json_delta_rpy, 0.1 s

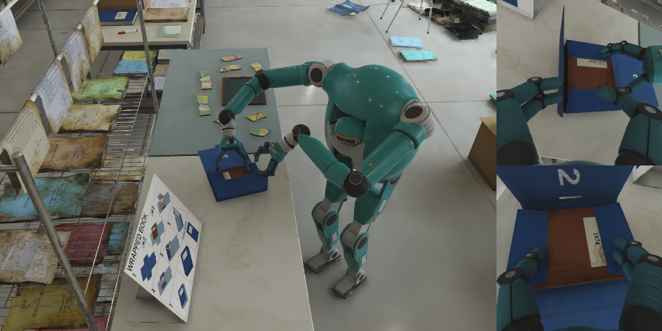R 493 -283 51, 36 66 -66, 90 -43 6, 105, tips 0 -62 146, 12 60 147, -12 60 147. L 462 -160 131, 57 -43 -70, -41 -89 21, 46, tips 0 33 129, 12 -31 130, -12 -30 130. Base. Camera 1323 889 1277, -47 -61 -64, -79 62 -1

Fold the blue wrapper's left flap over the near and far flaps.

{"right": {"grip": 0.71}}
